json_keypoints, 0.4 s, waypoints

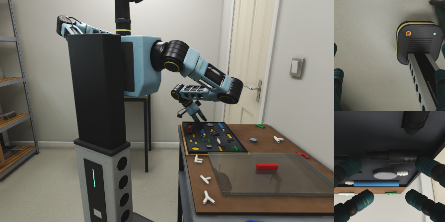R 398 -240 41, 33 -54 -78, 85 53 0, 53, tips 19 -35 118, 19 34 119, -19 25 111, -19 -25 111. L 368 300 254, 0 0 -100, 0 -100 0, 112, tips 19 66 131, 19 -66 131, -19 -66 131, -19 66 131. Base. Camera -645 -620 430, 83 49 -29, 51 -86 1
{"right": {"points": [358.0, -175.3, 134.1, 366.5, -259.0, 41.1, 428.5, -220.5, 40.7], "thumb": [18.6, -35.0, 118.3], "index": [18.6, 34.1, 119.5], "middle": [-18.6, 25.3, 111.0], "ring": [-18.6, -25.0, 110.9]}, "left": {"points": [367.7, 300.0, 373.8, 367.5, 234.0, 253.9, 367.5, 365.7, 253.7], "thumb": [18.6, 66.1, 131.0], "index": [18.6, -66.1, 131.0], "middle": [-18.6, -66.1, 131.0], "ring": [-18.6, 66.2, 131.0]}, "base": [0.0, 0.0, 0.000]}

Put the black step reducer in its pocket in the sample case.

{"right": {"points": [362.1, -195.6, 167.7, 373.0, -275.8, 73.6, 427.5, -243.0, 73.4], "thumb": [18.6, -30.4, 113.8], "index": [18.6, 30.3, 113.8], "middle": [-18.6, 29.8, 114.0], "ring": [-18.6, -29.5, 113.9]}, "left": {"points": [368.5, 300.2, 373.5, 368.4, 234.2, 253.6, 368.4, 365.9, 253.5]}}
